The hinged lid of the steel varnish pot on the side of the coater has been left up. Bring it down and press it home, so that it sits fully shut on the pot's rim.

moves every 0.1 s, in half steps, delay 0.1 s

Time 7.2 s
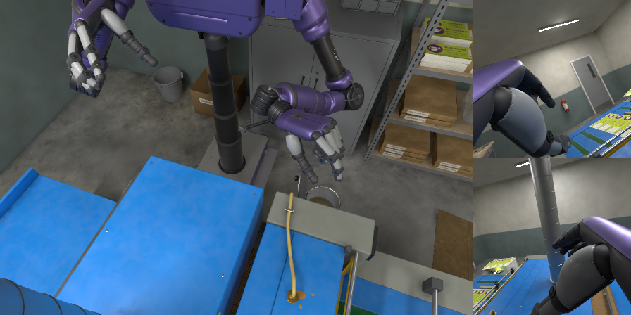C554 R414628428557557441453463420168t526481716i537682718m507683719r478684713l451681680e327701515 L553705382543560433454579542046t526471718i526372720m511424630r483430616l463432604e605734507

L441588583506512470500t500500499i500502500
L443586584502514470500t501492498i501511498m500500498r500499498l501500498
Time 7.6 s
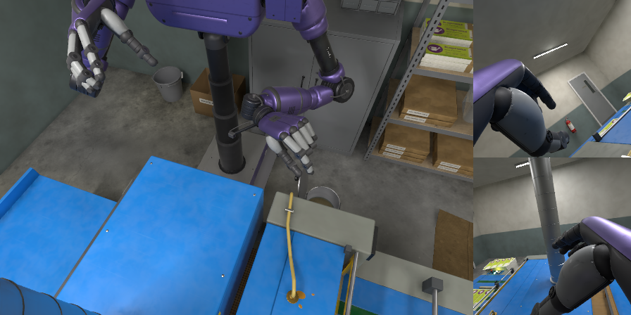C554 R414628428557557441453463420168t526481716i537682718m507683719r478684713l451681680e327701515 L541722401551548429480587545034t527462717i527380719m511424628r483429615l463432603e605738527

L452586588502516470500t500498501r500500501l500500501e518492530
L456588589500516468500m500500501e514494529
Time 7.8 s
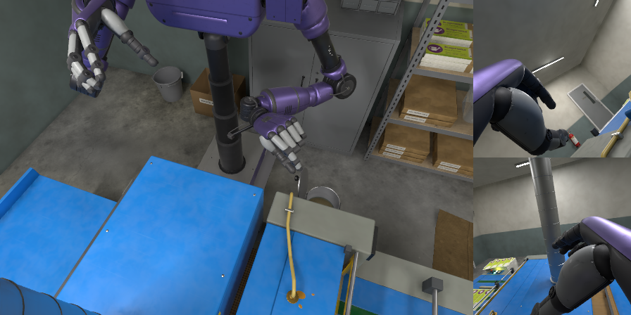C554 R414628428557557441453463420168t526481716i537682718m507683719r478684713l451681680e327701515 L535731410552541425494589544035t526461717i526376719m511423629r483429616l463432604e608736532

L465594583499514463500t500499500e508496523
L478602573500512458500e505498513
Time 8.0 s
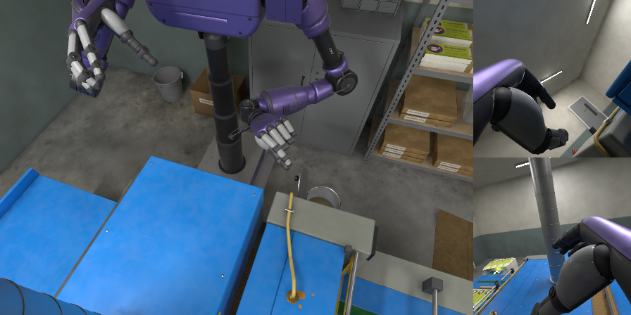C554 R414628428557557441453463420168t526481716i537682718m507683719r478684713l451681680e327701515 L530740420553531421510590542034t526460718i526376719m511424630r483429616l463432604e611735536

L496602551499508460500e500500503
L512598531498504464500e496502495
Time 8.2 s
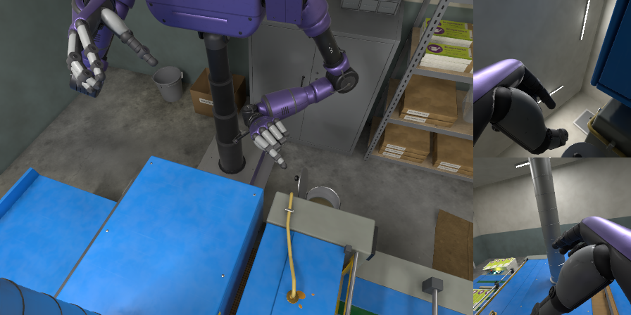C554 R414627428557557441453463420168t526481716i537682718m507683719r478684713l451681680e327701515 L529750426555520419526588539034t526460718i526376719m511424630r483429616l463432604e612735538

L526584509501500474500e496502488
L536572491503498485500
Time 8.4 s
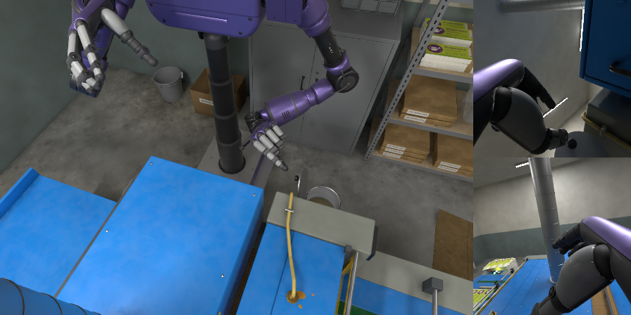C554 R414627428557557441453463420168t526481716i537682718m507683719r478684713l451681680e327701515 L531759428556511418537586536034t526460718i526376719m511424630r483429616l463432604e612734538

L536554484506498495500
L530538485
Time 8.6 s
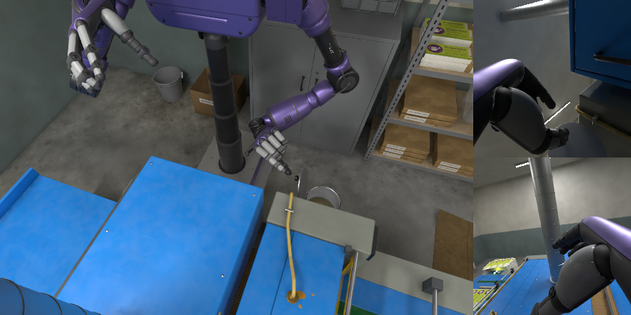C554 R414628428557557441453463420168t526481716i537682718m507683719r478684713l451681680e327701515 L535766426556508418540584536034t526460718i526376719m511424630r483429616l463432604e612734537

L517518493
hold
